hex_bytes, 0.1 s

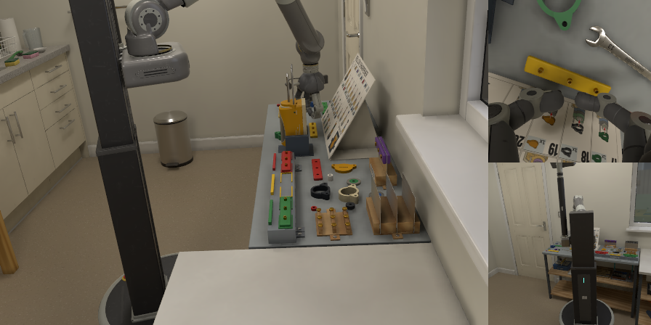R 202 624 1853, -1 100 2, -25 -2 97, 12, tips 0 -19 158, 30 125 157, 0 17 160, -30 124 157. Base. Camera 1457, -4 39 92, 100 10 0

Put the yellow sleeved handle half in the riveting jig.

800800800800800800EAE800800800800800800800800800800800800800800800
